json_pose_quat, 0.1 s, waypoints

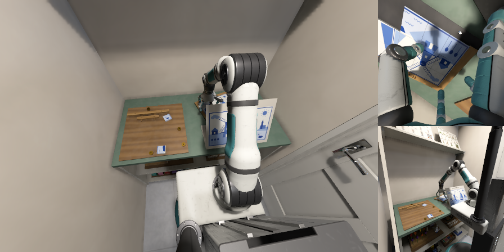R 653 -54 72, 10 -10 -99, 14 99 -9, 115, tips 0 -66 147, 111 -36 131, 39 53 146, -38 53 146, -113 -37 129. Base. Head -8 56. Camera 13 177 778, 55 -8 -83, -13 -99 0
{"arm": {"position": [0.653, -0.054, 0.072], "rotation": [0.052, 0.069, 0.995, -0.048], "gripper": 0.115, "thumb": [0.000, -0.066, 0.147], "index": [0.111, -0.036, 0.131], "middle": [0.039, 0.053, 0.146], "ring": [-0.038, 0.053, 0.146], "little": [-0.113, -0.037, 0.129]}, "base": [0.000, 0.000, 0.000], "head": [-0.135, 0.977]}

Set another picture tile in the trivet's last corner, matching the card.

{"arm": {"position": [0.634, 0.064, 0.071], "rotation": [0.022, 0.278, 0.960, -0.031], "gripper": 0.116, "index": [0.112, -0.036, 0.129], "ring": [-0.038, 0.054, 0.146]}, "head": [-0.151, 0.976]}
